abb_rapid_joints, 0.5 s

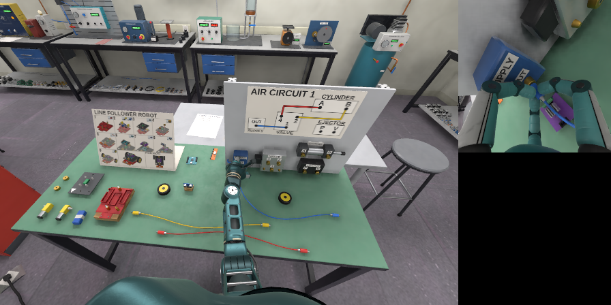R joints -44 20 70 102 12 69, 563 389 62, 68 30 -67, -50 -48 -72, 8, tips 0 -7 132, 13 7 137, -13 8 137. Torso joints 716. Base. Head 41 46. Camera 89 51 772, 53 45 -72, 65 -76 0
MoveAbsJ [-44.4,19.6,70.0,101.5,11.9,68.8], vmax, fine, tool0;
g_MoveTo 8.2;
Set_thumb [0.0,-7.1,131.9];
Set_index [12.9,7.4,136.7];
Set_middle [-13.2,7.6,136.6];
Set_torso [715.5];
Set_base [0.0,0.0,0.0];
Set_head [40.6,45.9];

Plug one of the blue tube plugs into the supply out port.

MoveAbsJ [-44.1,21.7,66.5,95.0,11.3,75.5], vmax, fine, tool0;
g_MoveTo 0.0;
Set_thumb [0.0,-3.1,132.0];
Set_index [-11.2,-2.6,113.8];
Set_middle [10.3,-3.4,114.6];
Set_base [-0.2,0.0,0.0];
